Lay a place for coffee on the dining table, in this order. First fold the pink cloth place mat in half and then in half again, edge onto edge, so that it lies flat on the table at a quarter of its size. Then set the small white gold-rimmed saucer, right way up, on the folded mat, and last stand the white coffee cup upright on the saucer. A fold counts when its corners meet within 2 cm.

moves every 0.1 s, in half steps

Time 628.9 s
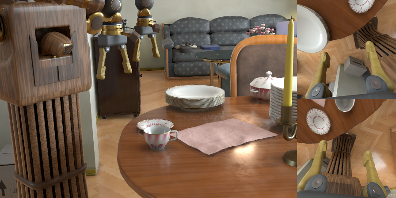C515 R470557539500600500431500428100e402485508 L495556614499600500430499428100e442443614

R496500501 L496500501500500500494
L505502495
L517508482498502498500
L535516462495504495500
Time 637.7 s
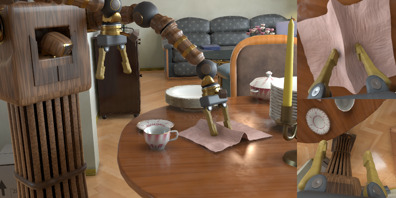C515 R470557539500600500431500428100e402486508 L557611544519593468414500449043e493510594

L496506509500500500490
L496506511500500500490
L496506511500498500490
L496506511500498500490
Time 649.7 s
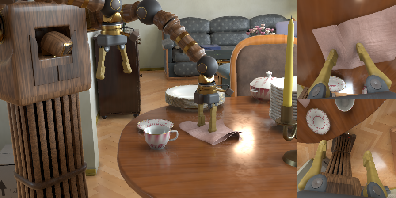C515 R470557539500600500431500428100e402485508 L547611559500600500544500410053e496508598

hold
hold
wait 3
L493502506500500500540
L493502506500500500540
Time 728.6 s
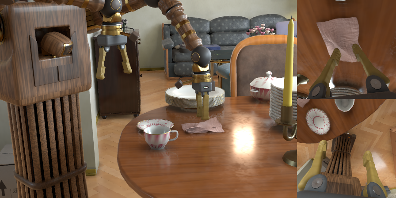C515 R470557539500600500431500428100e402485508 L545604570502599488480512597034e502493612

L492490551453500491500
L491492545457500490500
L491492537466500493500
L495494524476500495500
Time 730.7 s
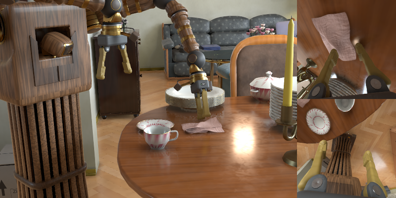C515 R470557539500600500431500428100e402486508 L547607576508590458481543588050e511497640

L505508485
L502500481502500500500
L502494479506500501500
L502488479509500502500
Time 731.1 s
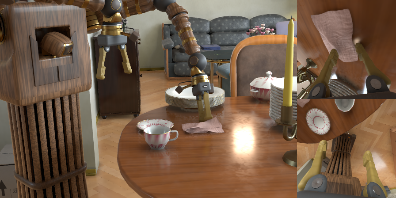C515 R470557539500600500431500428100e402485508 L548608573508591458482543589050e511498638

L502488479511500502500
L502486479513500502500
L502486479515500501500
L502486479517500503500
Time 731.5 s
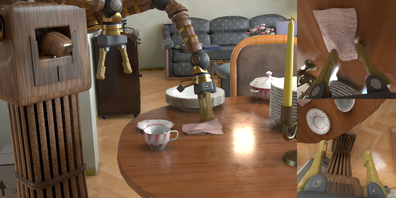C515 R470557539500600500431500428100e402485508 L549606570507593464481537591050e510497631

L502488479519500502500
L500488480519500504500
L500488480521500504500
L500488480523500503500
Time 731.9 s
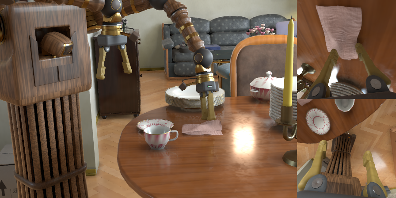C515 R470557539500600500431500428100e402485508 L549605567505596472480528594050e507496622

L500488482523500503500
L498488482521500504500
L498490488515500503500
hold
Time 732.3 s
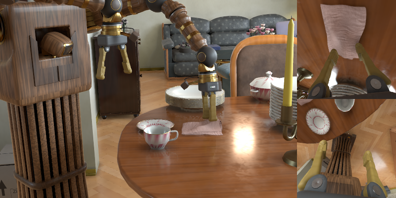C515 R470557539500600500431500428100e402485508 L550604563502599485480515597050e504498614

hold
L496498503502500500500
hold
hold
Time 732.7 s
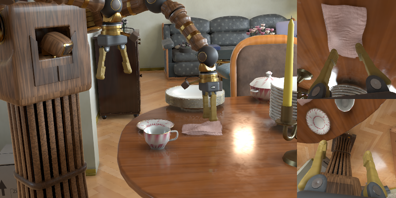C515 R470557539500600500431500428100e402485508 L550603563502599486480514597050e504499613

hold
L498494513489498496500
L500490522476496493500
L504486532463494489500
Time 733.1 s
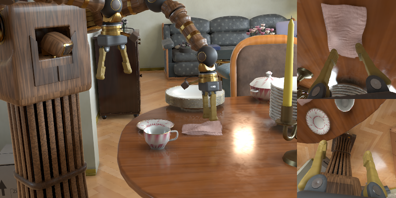C515 R470557539500600500431500428100e402486508 L550603563503598483479518596050e504497615

L506482540453492489500
L506484542447492488500
L504484540444494487500
L503490536442496485500
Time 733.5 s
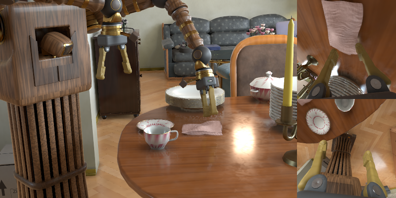C515 R470557539500600500431500428100e402486508 L551602568509592461477540589050e510495635

L500496531442498485500
L501500526444498485500
L503500526446498486500
L507502523452498485500
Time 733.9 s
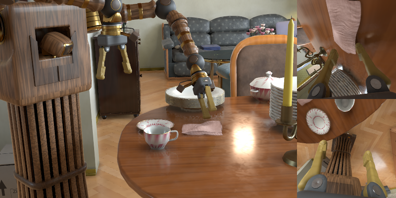C515 R470557539500600500431500428100e402486508 L551602572516573433481568570050e513510661

L509506523456498486500
L509508516465498489500
L508512511474498491500
L507510503480500494500
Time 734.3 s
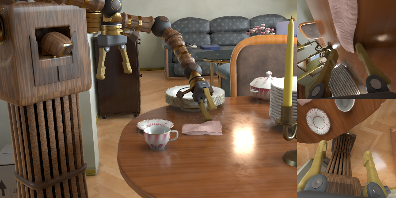C515 R470557539500600500431500428100e402486508 L553603574521558421485581556050e508529676

L504506491
L503502485491500498500
L502500479
L502500477
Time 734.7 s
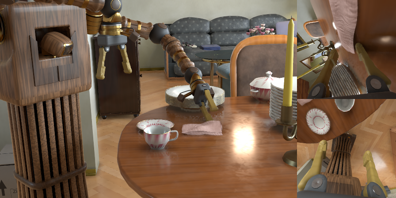C515 R470557539500600500431500428100e402486508 L554604573522552418487585551050e506536676

L502500477496500499500e507532454
L503500475e505534454
L503500477
L500500482
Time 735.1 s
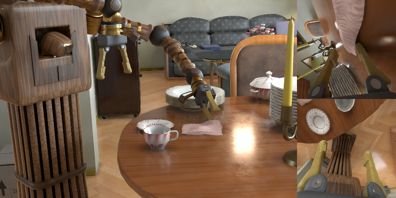C515 R470557539500600500431500428100e402485508 L555604570522551417487586549050e506538674

L499500486
L498500492498500500500
hold
hold
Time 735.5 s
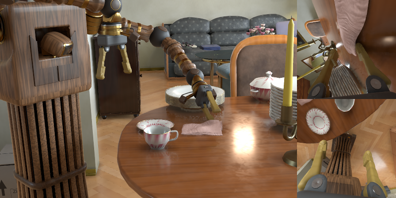C515 R470557539500600500431500428100e402486508 L555604568522551417487586549050e507539673

hold
hold
L499500494498500498500
L500500488496500499500
L501500484
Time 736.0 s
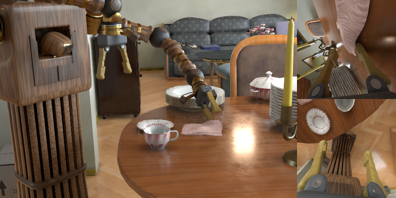C515 R470557539500600500431500428100e402486508 L556604567523550416487587548050e506540673

L501500484496500499500e498536462
L500500482496500499500
L501500484496500499500
L498500490496500499500
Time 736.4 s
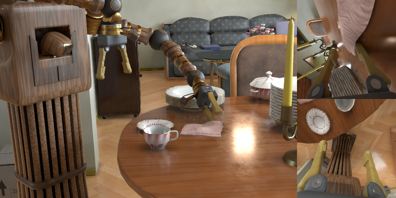C515 R470557539500600500431500428100e402486508 L556604565523548415487588547050e506542672

L498500492
hold
hold
hold
hold
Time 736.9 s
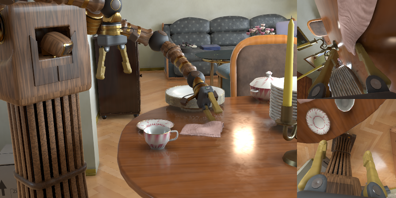C515 R470557539500600500431500428100e402486508 L556604564523547415488588546050e506543671

R507506505505512497460
R517512511511524494460
R532522516520544490460
R543530520528556488460
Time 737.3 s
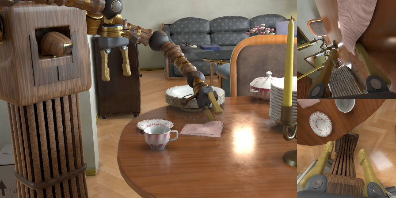C515 R472559540502600504424505435059e402487507 L556604564523547415488588546050e506543671

R551534522534566485477
R554536524536570485500
R556536523535574483500
R558536523535574483500
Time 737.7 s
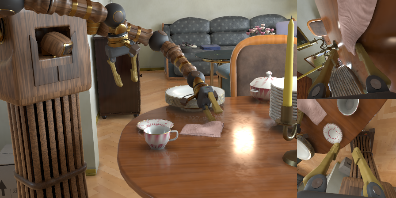C515 R479564543512598518409518463036e403493505 L556604564523547415488588546050e506543671

R558536523537574482500
R558536523537574482500
R558536523537574482500
R558534523535574483500
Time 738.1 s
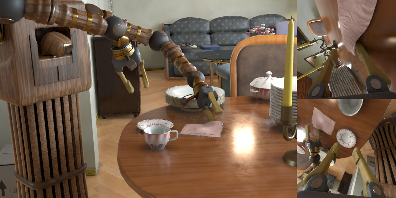C515 R490570546532590529405530512036e403498504 L556604564523547415488588546050e506543671

R556536523535572483500
R554534524535572483500e529520523
R554534524535572483500
R550532527533570483500
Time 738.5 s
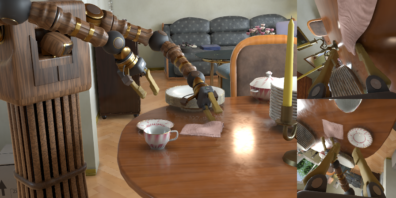C515 R499576549551581528421531552036e407498507 L556604564523547415488588546050e506543671

R540532525532564487500e548494558
R529532523526554489500e541520543
R528528519524548489500
R530528518526550489500
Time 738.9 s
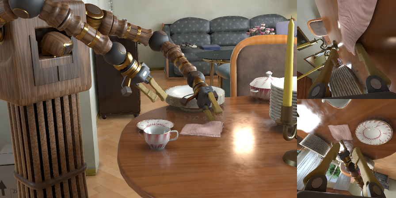C515 R507581552564574522443526578036e412497514 L556604564523547415488588546049e506543671

R540530514530558486500
R550534514531566483500
R556538513533572483500
R558542513533570483500
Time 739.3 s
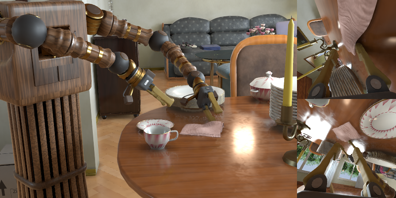C515 R514585554574566511473515595036e413519511 L556604564523547415488588546049e506543671

R557550511529564484500
R557556511522550487500
R553562510514534491500
R548564507
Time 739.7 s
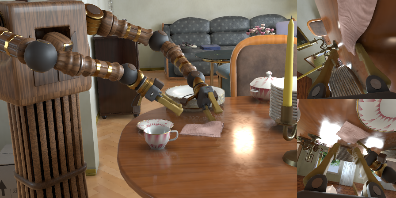C515 R524594555580560496503502600036e417536521 L556604564523547415488588546049e506543671

R544564505
R536560505500502500500
R526552505
R513542505
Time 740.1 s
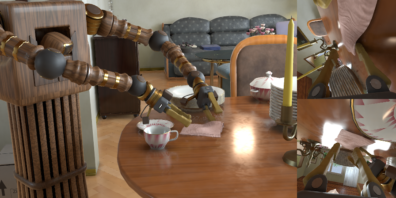C515 R530602555580560494508500600036e420542531 L556604564523547415488588546049e506543671

R503536505
R495528505
hold
hold
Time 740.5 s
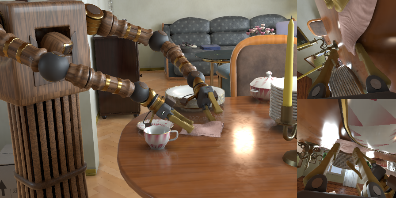C515 R532608555580559494507500600036e421545536 L556604564523547415488588546050e506543671

hold
hold
hold
hold
hold
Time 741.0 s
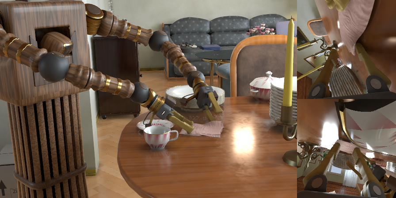C515 R532609555580559494507500600036e421545536 L556604564523547415488588546050e506543671

R490502502
R490504502 L495500497
L494500491498506500500
L493500485496510499500
L494500479496514499500e496542450
L493500477496514499500e495546446
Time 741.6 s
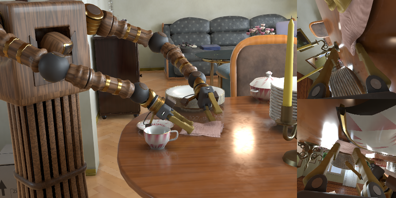C515 R532609555580559494507500600036e421546536 L556604563520546414490589545050e505545670

L493500475496514499500e493546444
L492500479496514499500
L491500484
hold
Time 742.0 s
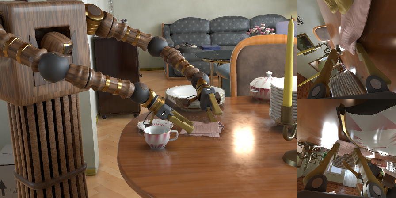C515 R532609555580559494507500600036e421546536 L556604560514545412493589544050e504550667

hold
L495500497498502500500
hold
hold
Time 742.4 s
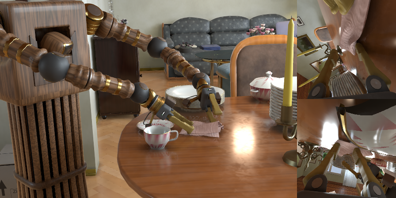C515 R532609555580559494507500600036e421546536 L555604559513544411494590544050e504550666

hold
L494512501511500502476
L495522505523500503500
L495522503534502505500
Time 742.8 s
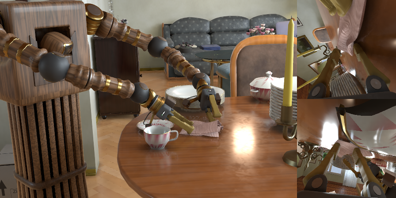C515 R533609555580559494507500600036e421546536 L555606559512548413493588548030e505549666

L498512502542502504500
L496506501546504505500
L496504503548504505500
L498504502544504505500
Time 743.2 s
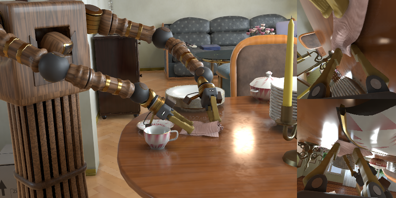C515 R533609555580559494507500600036e421546536 L555608559509564424492577563025e510537659

L499502504540502504500
L499500504529502502500
L499500504516500501500
hold
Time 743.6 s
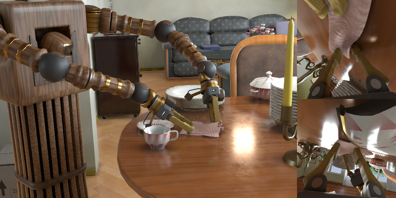C515 R533609555580559494507500600036e421546536 L555608559506578438492562578025e512531653

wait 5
L496498501
hold
hold
L496496501494508499500
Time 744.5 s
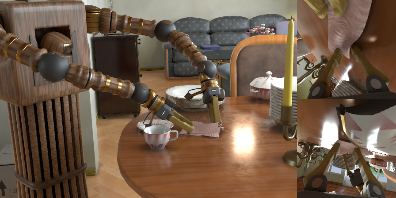C515 R533609555580559494507500600036e421546536 L555609559506579439492561578025e512531652

L494496501488514500500
R488504492 L495496503480522500500
R486504482 L493494506476526501500
R485502475 L493494506473528499500
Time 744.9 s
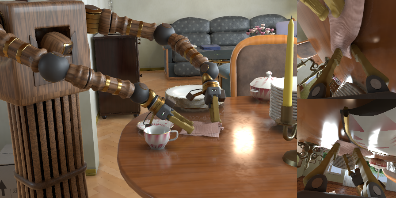C515 R532609555580559494507500600036e421545535 L555608559501575434497566575025e511535654

R484496471 L493494504473528499500
R485478478 L493494504475526499500
R487456486 L492494502480522500500e477570448
R476436495500498502500 L493496504485516499500e477566448
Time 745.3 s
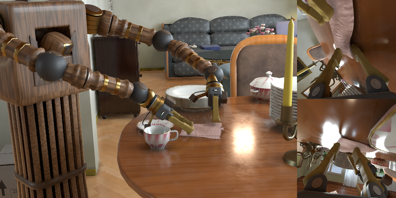C515 R532607551580559494507500600036e420544531 L555608559490566425507576565025e509542654

R458426494501496504500
R432426487501494504500 L493500507496504501500
R404432481499492506500
R385440476500490508500
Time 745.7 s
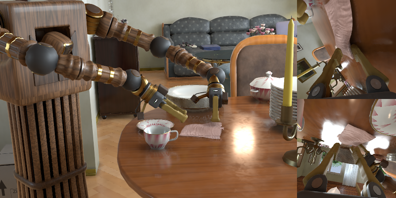C515 R526596549580560496505500600036e416536519 L554608559486562422511579561025e507548653

R376446474500490510500
R389456478500490508500
R409466484500492508500
R439478490
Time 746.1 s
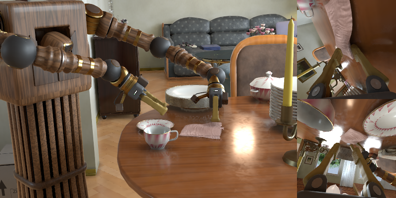C515 R509588545578563500500500600036e405528504 L554607559486561422511579560025e507548653

R465488497
R484496499500498502500
R492500502
hold
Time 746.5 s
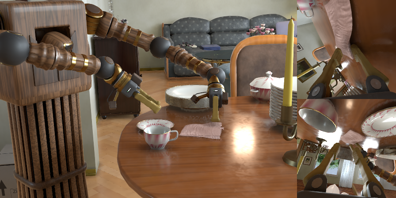C515 R504586543577564501498500600036e403526501 L554607559486561422511579560025e507548653

hold
hold
R496500503
R495500505
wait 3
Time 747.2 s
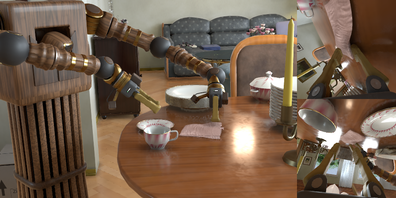C515 R503586544577564501498500600036e402526501 L554607559486561422511579560025e507548653

L495508507504498499475
L496514509508498498500
L496514509
hold
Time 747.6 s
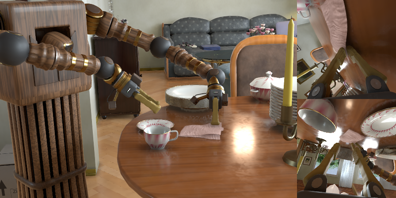C515 R503586544577564502498500600036e402526501 L554610560486563424511577563003e507548653

hold
hold
hold
hold
L495488503508502498500
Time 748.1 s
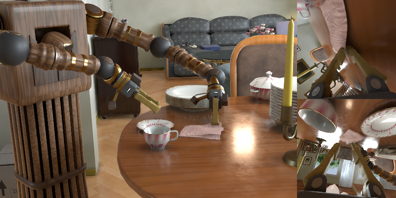C515 R503586544577564502498500600036e402526501 L554610560486564424511577563002e507548653

L494476501514504497500
L494464499519504494500
L496458499521504494500
L496454499524504495500
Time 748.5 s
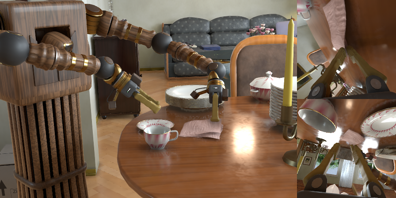C515 R503586544577564501498500600036e402526501 L554605560486571431514571569002e509544653

L493452495524504495500
L491452494527502494500
L488452492529502494500
L488452490531500494500
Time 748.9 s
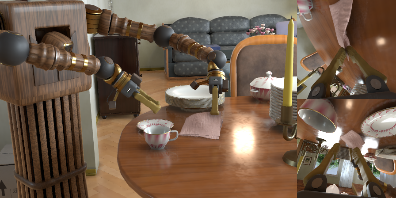C515 R503586544577564501498500600036e402526501 L553598558487580441516560578002e511536651

L487452488531500494500
L487452488533500493500e502468420
L487454486533500491500
L487458486533500491500
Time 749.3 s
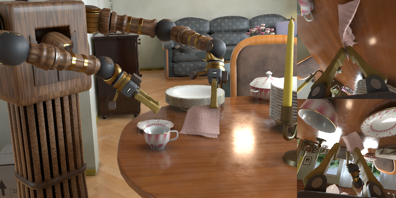C515 R503586544577564501498500600036e402526501 L552592556490589456518545587002e513529645

L487460484533500491500
L487464486531500494500
L487468486527500494500
L488476492520500496500
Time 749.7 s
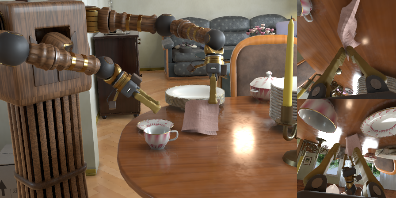C515 R503586544577564501498500600036e402526501 L551587553493595470520530593002e513524637

hold
hold
hold
hold
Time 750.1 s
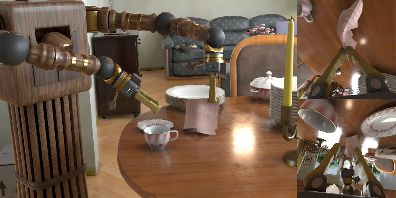C515 R503586544577564501498500600036e402526501 L550585552494596474520527594002e513522634

hold
hold
hold
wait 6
R495500513500500490524 L495482503
